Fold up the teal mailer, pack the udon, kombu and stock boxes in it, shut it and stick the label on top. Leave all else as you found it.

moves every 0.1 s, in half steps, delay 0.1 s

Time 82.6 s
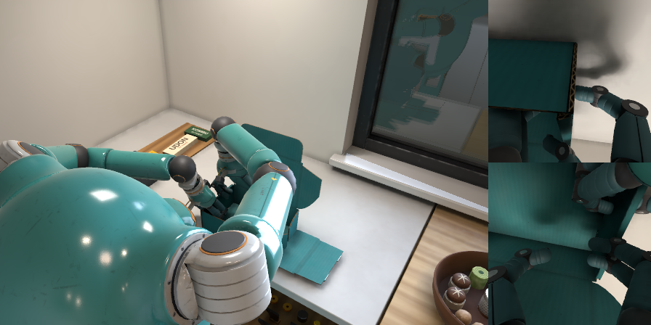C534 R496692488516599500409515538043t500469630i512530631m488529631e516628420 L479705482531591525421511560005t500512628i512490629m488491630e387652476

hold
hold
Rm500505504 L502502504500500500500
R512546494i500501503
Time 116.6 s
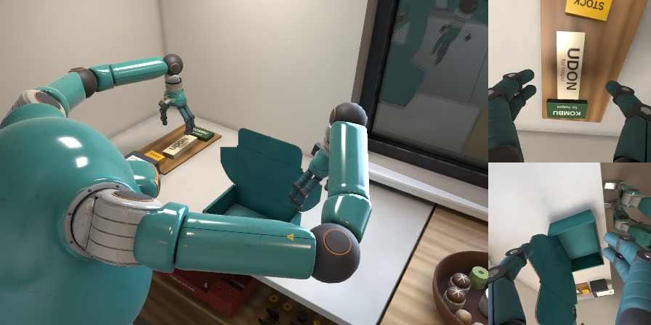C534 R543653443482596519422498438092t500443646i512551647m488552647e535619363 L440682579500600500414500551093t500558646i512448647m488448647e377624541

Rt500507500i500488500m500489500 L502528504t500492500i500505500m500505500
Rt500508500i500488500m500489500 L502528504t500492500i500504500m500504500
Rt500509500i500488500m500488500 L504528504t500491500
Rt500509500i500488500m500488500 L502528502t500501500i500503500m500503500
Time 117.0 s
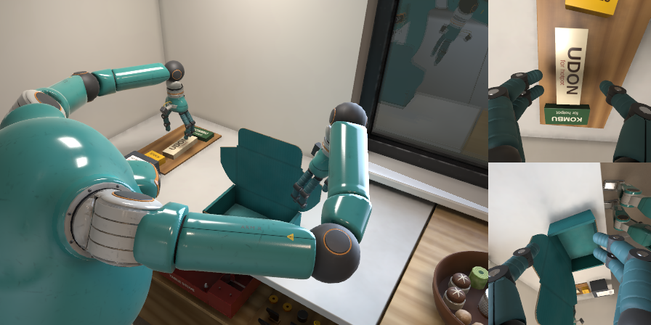C534 R543653443482596519422498438070t500451646i512537647m488539647e535619363 L441688580500600500414500551075t500549646i512457647m488457647e378627540

Rt500509500i500495500m500488500 L500526502t500498500i500506500m500506500
Rt500511500i500495500m500494500 L502524502t500497499i500501500m500501500
Rt500512500i500496500m500496500 L502524502m500499500
Rt500512500 L500522500500502500500t500500499i500499500m500499500
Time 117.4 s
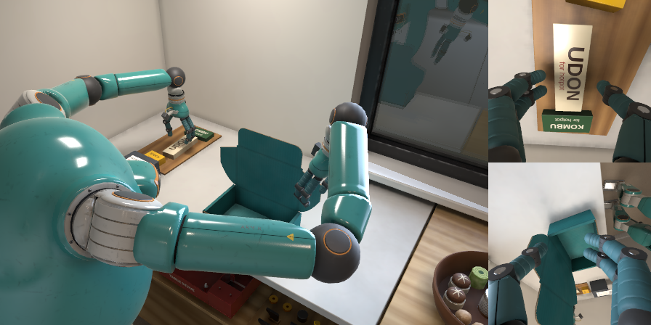C534 R543653443482596519422498438047t500463646i512527647m488526647e535619363 L442694580500600500414500551067t500545646i512461647m488461647e380630539

Rt500503499i500496499m500496499 L500520500t500499500i500499500m500499500
Rt500504499i500499500m500499500 L500520500i500499500m500499500
L500520500
Rt500503500 L500516500
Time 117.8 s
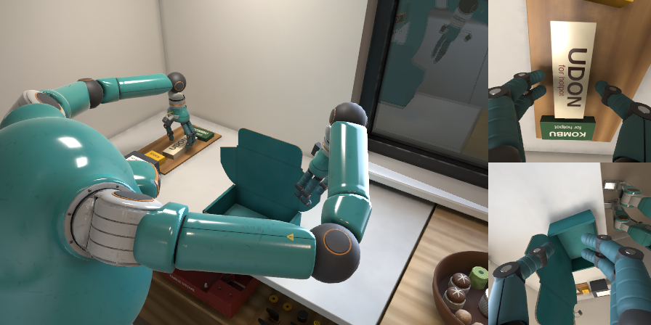C534 R543653443482596519422498438035t500472646i512523646m488523647e535619363 L442698580500600500414500552066t500543645i512460646m488460647e380632539

L500510500
L500508500
L500506500
L500504500
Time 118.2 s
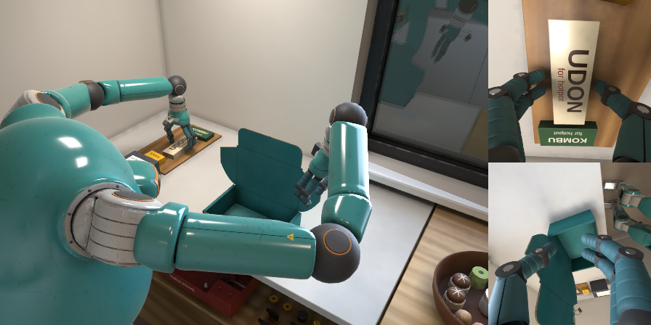C534 R543653443482596519422498438032t500475645i512524647m488524647e535619363 L442701580500600500414500552066t500542645i512459646m488459647e381633539

hold
Lt500495500i500505500m500505500
hold
Lt500495500i500505500m500505500
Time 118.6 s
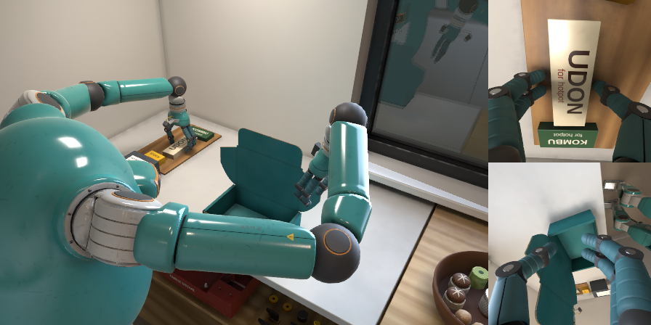C534 R543653443482596519422498438032t500475646i512524647m488524647e535619363 L442702580500600500414500552061t500540645i512462647m488461647e381634538

Lt500495500i500505500m500505500
Lt500495500i500505500m500505500
Lt500495500i500505500m500505500
Lt500501500i500505500m500505500
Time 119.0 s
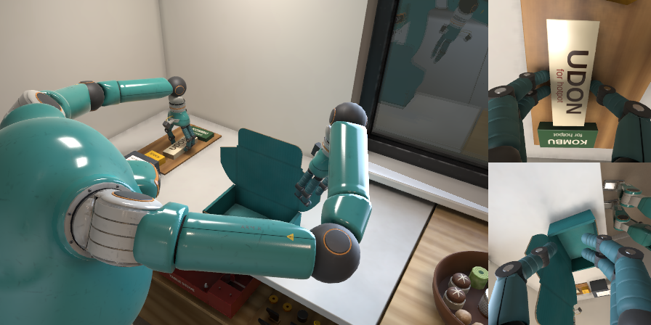C534 R543653443482596519422498438032t500475646i512524647m488524647e535619363 L442702580500600500414500552052t500535645i512467647m488467647e381634538

Lt500499500i500501500m500501500
Lt500495499i500502499m500502499
Lt500491498i500504499m500504499
Lt500490498i500506499m500506499
hold
Lt500491499i500507499m500507499
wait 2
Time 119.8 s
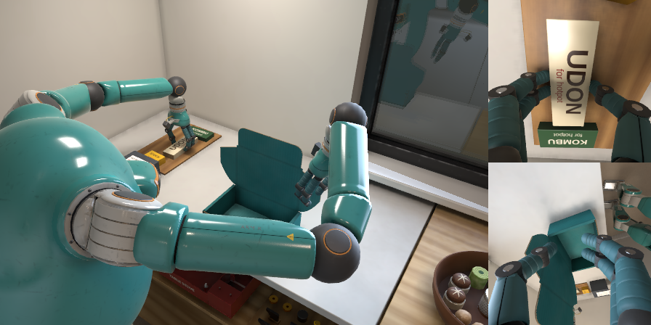C534 R543653443482596519422498438032t500475646i512524647m488524647e535619363 L442702580500600500414500552047t500533645i512468646m488469646e381634538

hold
hold
hold
L500498498
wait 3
L500490500
L500478500500498500500
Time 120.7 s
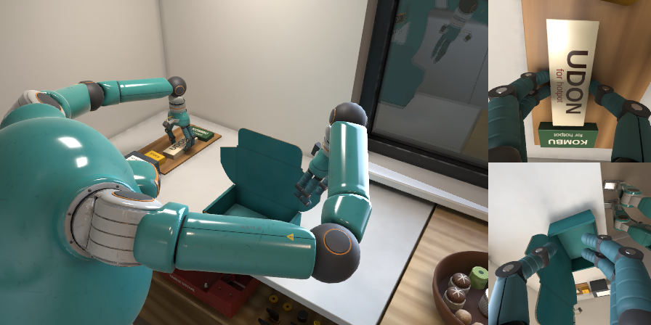C534 R543653443482596519422498438032t500475646i512524647m488524647e535619363 L442701580500600500414500552047t500533645i512468646m488469647e381634538

L504458492500494500500
L506444478500488500500
L513444452500476500500
L521450426500462500500
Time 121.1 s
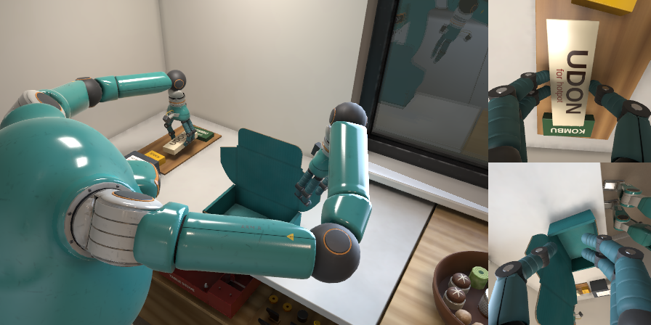C534 R543653443482596519422498438032t500475646i512524647m488524647e535619363 L442693578500600500412500548047t500533645i512468646m488469647e379630539

L527458404500450500500e484488502
L531466392500442500500
L533470386500440500500
L533470384500440500500
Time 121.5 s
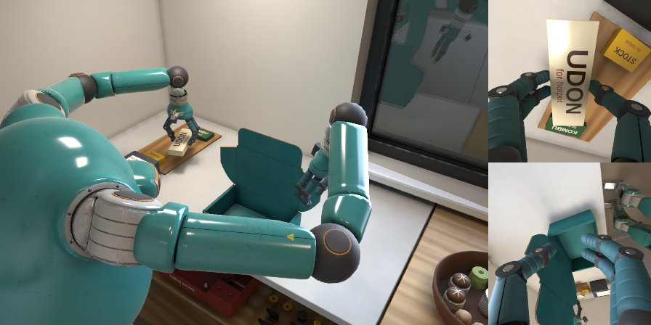C534 R543653443482596519422498438032t500475646i512524647m488524647e535620363 L448684558500600500401500515047t500533645i512468646m488469647e375628540

L533474382500440500500
L531480380500442500500
L531486378500444498500e544514495
L529490376500446498500e552502495
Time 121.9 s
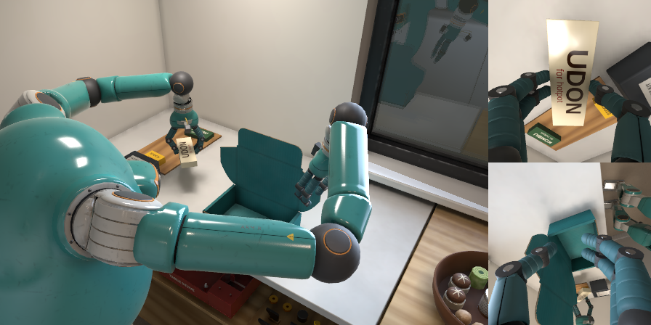C534 R543653443482596519422498438032t500475646i512524647m488524647e535619363 L454679536500600501403500477047t500533645i512468646m488469647e381632539

L531492376498448500500e564490495
L535494380498452500500e576492491
L551498391498458500500e590490485
L569500407500466500500e602496473
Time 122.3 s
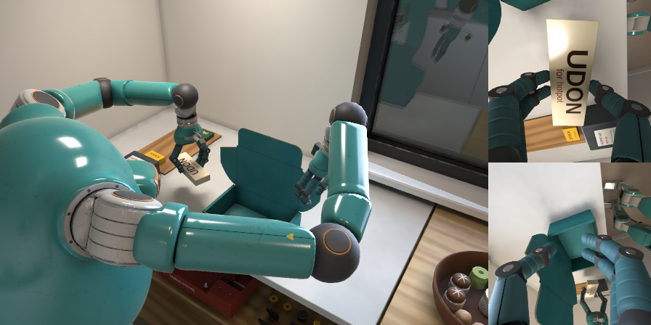C534 R543653443482596519422498438032t500475646i512524647m488524647e535619363 L461677506500600500421500438047t500533645i512468646m488469647e395631538

L587500425500476498500e606504459
L597506435500484498500e605510449
L603506439500488500500
L603506441500488500500
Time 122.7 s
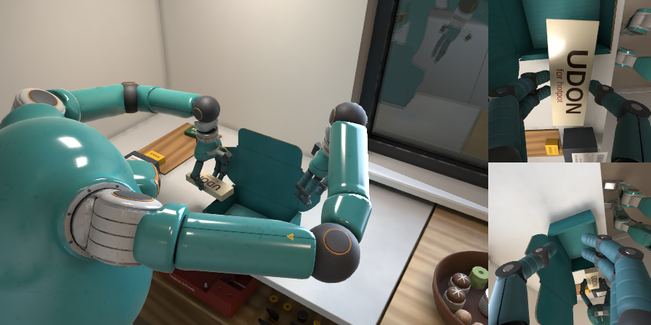C534 R543653443482596519422498438032t500475646i512524647m488524647e535619363 L479678488500600500435500424047t500533645i512468646m488469647e418631529

L599504443500488498500
L591504449500488498500
L570504461500492498500
L546502475500496498500
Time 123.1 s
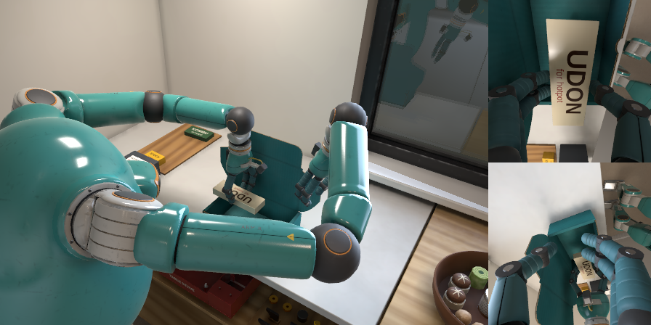C534 R543653443482596519422498438032t500475646i512524647m488524647e535619363 L498679477499600500441500419047t500533645i512468646m488469647e438631514

L524500490
hold
hold
hold
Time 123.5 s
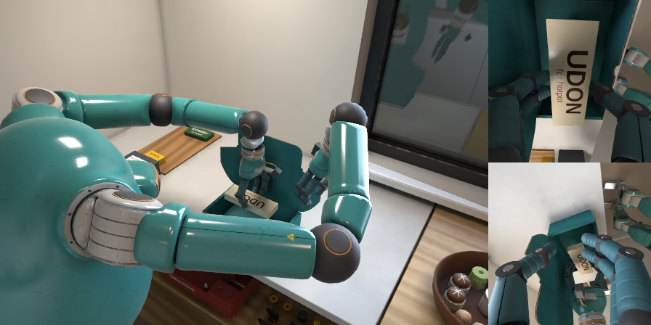C534 R543653443482596519422498438032t500475646i512524647m488524647e535619363 L507680473500600500443500418047t500533645i512468646m488469647e442630509

L500510500
L500524498
L498546498
L500562500
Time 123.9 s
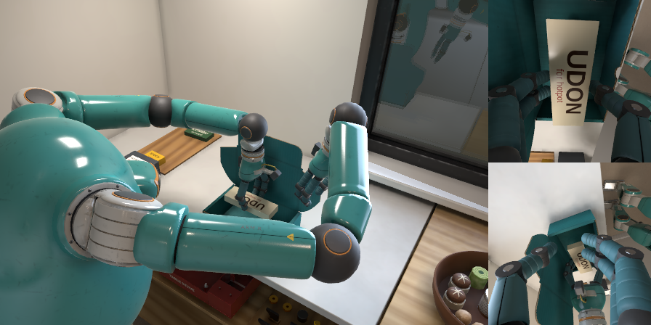C534 R543653443482596519422498438032t500475646i512524647m488524647e535619363 L507682472500600500443500418047t500533645i512468646m488469647e442631509

L500572500
L500568500e494528492
L498556500e494520494
L500538500
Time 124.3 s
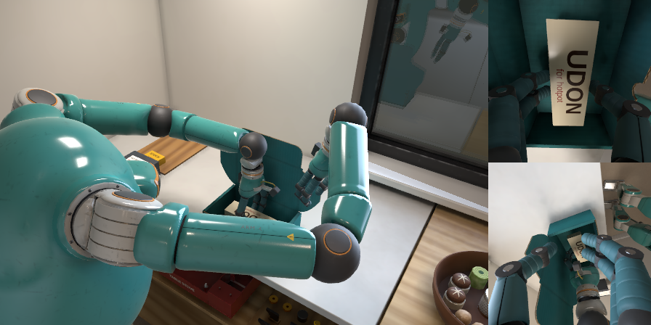C534 R543653443482596519422498438032t500475646i512524647m488524647e535620363 L507697472500600500443500418047t500533645i512468646m488469647e441638507

L500524500
L500514500t500493499i500505499m500505499
Lt500498500i500502500m500502500
Lt500501500i500499500m500499500
